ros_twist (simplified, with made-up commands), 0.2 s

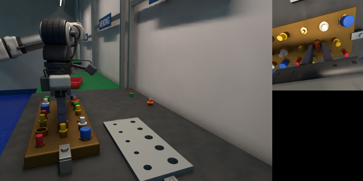R 504 -337 66, 0 -1 -100, -5 -100 1, 26. Base. Camera 473 -845 256, 44 87 -23, 89 -45 3

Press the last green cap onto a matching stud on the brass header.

twist: {linear: {x: 0.000, y: 0.000, z: 0.050}, angular: {x: 0.00, y: 0.00, z: 0.00}}
gripper: {position: 0.026}
cmd_vel: {linear: {x: 0.000, y: 0.000}, angular: {z: 0.00}}
